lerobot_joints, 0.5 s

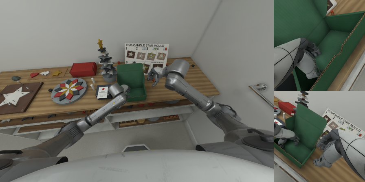R joints 26 40 -32 134 33 -85 51, 552 -143 216, 1 22 -98, 97 25 6, 42, tips 14 22 135, 25 81 136, 7 79 136, -11 81 132. L joints 24 21 -49 103 9 -70 39, 586 49 18, 1 0 -100, -93 37 -1, 60, tips 13 -15 134, 25 -90 135, 7 -92 135, -11 -94 131. Torso joints 842. Base. Head -4 53. Camera 126 -7 692, 59 -4 -80, -8 -100 0
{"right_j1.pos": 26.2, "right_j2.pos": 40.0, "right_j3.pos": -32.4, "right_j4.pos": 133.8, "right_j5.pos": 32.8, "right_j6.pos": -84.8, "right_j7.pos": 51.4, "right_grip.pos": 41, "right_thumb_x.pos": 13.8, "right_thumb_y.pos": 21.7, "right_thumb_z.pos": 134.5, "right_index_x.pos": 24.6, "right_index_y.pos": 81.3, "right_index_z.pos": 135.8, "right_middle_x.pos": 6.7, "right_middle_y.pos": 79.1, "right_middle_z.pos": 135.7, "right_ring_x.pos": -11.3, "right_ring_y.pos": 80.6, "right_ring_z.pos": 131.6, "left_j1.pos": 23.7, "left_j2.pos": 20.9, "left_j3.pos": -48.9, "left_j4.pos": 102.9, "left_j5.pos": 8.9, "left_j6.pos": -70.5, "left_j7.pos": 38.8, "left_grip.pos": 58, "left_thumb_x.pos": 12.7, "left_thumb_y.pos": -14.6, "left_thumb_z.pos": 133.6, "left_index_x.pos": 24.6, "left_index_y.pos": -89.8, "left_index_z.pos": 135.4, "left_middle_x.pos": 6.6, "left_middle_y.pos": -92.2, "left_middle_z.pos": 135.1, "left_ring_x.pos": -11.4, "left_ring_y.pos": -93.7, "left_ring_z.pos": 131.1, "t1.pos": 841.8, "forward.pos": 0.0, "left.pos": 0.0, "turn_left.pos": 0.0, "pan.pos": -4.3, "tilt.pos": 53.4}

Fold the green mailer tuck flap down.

{"right_j1.pos": 36.3, "right_j2.pos": 38.4, "right_j3.pos": -26.3, "right_j4.pos": 132.8, "right_j5.pos": 43.2, "right_j6.pos": -90.0, "right_j7.pos": 56.5, "right_grip.pos": 30, "right_thumb_x.pos": 14.4, "right_thumb_y.pos": 26.6, "right_thumb_z.pos": 134.5, "right_index_x.pos": 24.6, "right_index_y.pos": 74.1, "right_index_z.pos": 135.8, "right_middle_x.pos": 6.8, "right_middle_y.pos": 74.3, "right_middle_z.pos": 135.7, "right_ring_x.pos": -11.3, "right_ring_y.pos": 75.3, "right_ring_z.pos": 131.6, "left_j1.pos": 23.3, "left_j2.pos": 20.8, "left_j3.pos": -49.1, "left_j4.pos": 102.0, "left_j5.pos": 8.8, "left_j6.pos": -69.6, "left_j7.pos": 38.7, "left_grip.pos": 64, "left_thumb_x.pos": 11.7, "left_thumb_y.pos": -10.0, "left_thumb_z.pos": 134.2, "left_index_x.pos": 25.1, "left_index_y.pos": -92.8, "left_index_z.pos": 135.6, "left_middle_x.pos": 6.5, "left_middle_y.pos": -92.8, "left_middle_z.pos": 135.5, "left_ring_x.pos": -11.3, "left_ring_y.pos": -93.8, "left_ring_z.pos": 131.1, "t1.pos": 841.0, "forward.pos": 0.0, "left.pos": 0.0, "turn_left.pos": 0.0, "pan.pos": -4.2, "tilt.pos": 53.3}
